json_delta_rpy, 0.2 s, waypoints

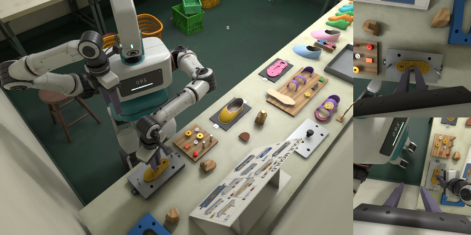R 300 -150 309, 0 0 -100, 94 35 0, 57. L 468 -69 76, 0 0 -100, 57 -82 0, 17. Base. Camera 944 -150 954, -59 23 -77, 40 92 -4

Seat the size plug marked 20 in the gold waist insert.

{"right": {"position": {"x": -0.1, "y": -0.1, "z": 0.0}}, "left": {"position": {"x": 0.3, "y": -0.4, "z": -9.3}, "rotation": {"roll": -0.1, "pitch": -0.1, "yaw": 0.0}, "grip": 0.00}, "base": {"forward": -0.1, "left": 0.0, "turn_left": 0.0}}
